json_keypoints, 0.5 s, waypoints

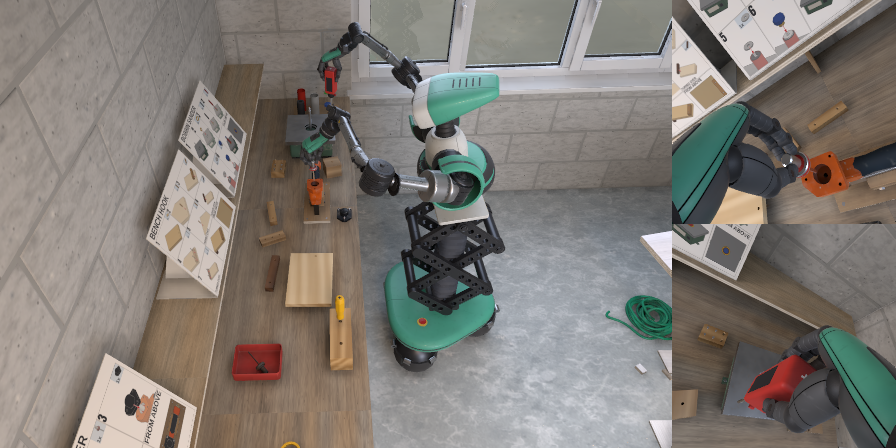R 459 -412 1214, 0 -1 -100, 95 -31 1, 35, tips 18 21 124, 21 72 126, 5 71 125, -12 68 121, -28 68 109. L 540 -41 1069, 0 -1 -100, -99 -13 0, 8, tips 15 -35 124, 24 -57 125, 7 -58 125, -10 -43 56, -22 -41 51. Base. Camera 472 1571 2256, -1 -73 -69, -100 3 -3
{"right": {"points": [458.7, -411.4, 1333.8, 432.9, -403.6, 1213.7, 485.6, -420.8, 1214.0], "thumb": [18.1, 20.9, 124.3], "index": [20.9, 71.7, 125.6], "middle": [4.5, 71.0, 124.9], "ring": [-12.4, 67.6, 121.1], "little": [-28.0, 68.3, 109.1]}, "left": {"points": [540.3, -40.2, 1188.5, 526.1, -43.2, 1068.5, 554.2, -39.7, 1068.5], "thumb": [14.9, -34.6, 124.1], "index": [23.7, -57.4, 124.9], "middle": [6.7, -58.4, 124.7], "ring": [-9.9, -42.8, 55.8], "little": [-21.8, -41.4, 51.1]}, "base": [0.0, 0.0, 0.000]}

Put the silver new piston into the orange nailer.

{"right": {"points": [458.4, -411.1, 1335.0, 439.6, -405.7, 1214.9, 478.2, -418.3, 1215.2], "thumb": [18.3, 61.9, 108.3], "index": [20.0, 48.3, 118.4], "middle": [4.3, 58.1, 120.0], "ring": [-11.8, 62.2, 119.4], "little": [-27.9, 68.2, 109.1]}, "left": {"points": [538.8, -37.2, 1147.2, 528.6, -42.0, 1027.3, 548.5, -39.5, 1027.2], "thumb": [15.3, -41.8, 122.0], "index": [23.4, -54.5, 124.0], "middle": [6.1, -54.7, 123.1], "ring": [-10.1, -42.7, 55.9], "little": [-21.1, -40.6, 52.0]}, "base": [0.0, 0.1, 0.000]}
